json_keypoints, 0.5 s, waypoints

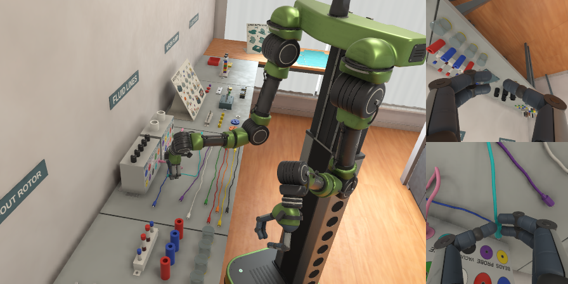R 514 -289 906, 11 1 -99, -5 100 1, 2, tips 0 -8 125, 12 9 130, -12 12 131. L 398 337 1088, 47 -6 -88, -16 97 -15, 17, tips 0 18 129, 12 -16 130, -12 -16 130. Base. Camera 865 930 1895, -35 -77 -53, -93 37 7
{"right": {"points": [501.4, -290.7, 1025.2, 514.7, -300.2, 905.8, 513.5, -278.5, 906.0], "thumb": [0.0, -8.4, 125.2], "index": [11.5, 9.3, 130.1], "middle": [-11.5, 11.6, 130.5]}, "left": {"points": [341.9, 344.5, 1193.7, 395.2, 355.5, 1085.2, 401.3, 319.2, 1090.9], "thumb": [0.0, 17.9, 129.3], "index": [11.5, -16.5, 130.1], "middle": [-11.5, -16.5, 130.1]}, "base": [0.0, 0.0, 0.000]}

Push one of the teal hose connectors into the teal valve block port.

{"right": {"points": [501.7, -360.9, 1012.3, 506.6, -375.2, 892.8, 516.0, -357.5, 892.8], "thumb": [0.0, 9.5, 110.9], "index": [11.5, -8.0, 118.0], "middle": [-11.5, -7.5, 118.2]}, "left": {"points": [341.8, 344.3, 1193.8, 395.1, 355.6, 1085.2, 401.3, 318.9, 1090.9], "thumb": [0.0, 17.9, 129.1], "index": [11.5, -16.8, 130.3], "middle": [-11.5, -16.8, 130.3]}, "base": [-0.1, 0.1, 0.000]}
